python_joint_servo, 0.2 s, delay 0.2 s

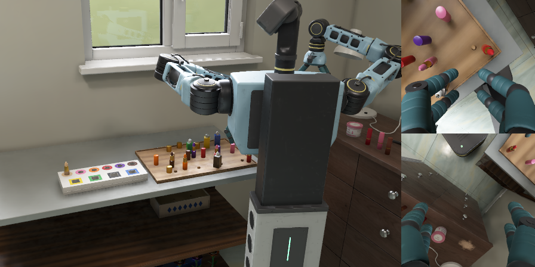R joints 120 58 -95 107 112 -105 -3, 422 -241 1121, 0 0 -100, 57 82 0, 112, tips 19 -66 131, 19 66 131, -19 66 131, -19 -66 131. L joints 99 28 -108 113 92 -75 148, 384 53 898, 0 1 -100, -44 -90 -1, 28, tips 19 22 131, 19 -22 131, -19 -22 131, -19 22 131. Torso joints 684. Base. Camera -1201 407 1552, 92 -12 -36, -11 -99 3
right.servo_j([2.091, 1.007, -1.650, 1.874, 1.949, -1.831, -0.054])
right.gripper.move(0.112)
right.move_thumb(0.019, -0.066, 0.131)
right.move_index(0.019, 0.066, 0.131)
right.move_middle(-0.019, 0.066, 0.131)
right.move_ring(-0.019, -0.066, 0.131)
left.servo_j([1.726, 0.481, -1.893, 1.976, 1.601, -1.301, 2.586])
left.gripper.move(0.028)
left.move_thumb(0.019, 0.022, 0.131)
left.move_index(0.019, -0.022, 0.131)
left.move_middle(-0.019, -0.022, 0.131)
left.move_ring(-0.019, 0.022, 0.131)
torso.move(0.684)
base.move(0.000, 0.000, 0.000)

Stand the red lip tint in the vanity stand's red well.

right.servo_j([2.089, 1.009, -1.650, 1.876, 1.949, -1.828, -0.053])
left.servo_j([1.675, 0.316, -1.895, 1.833, 1.592, -1.266, 2.594])
left.gripper.move(0.027)
left.move_middle(-0.019, -0.021, 0.131)
torso.move(0.685)
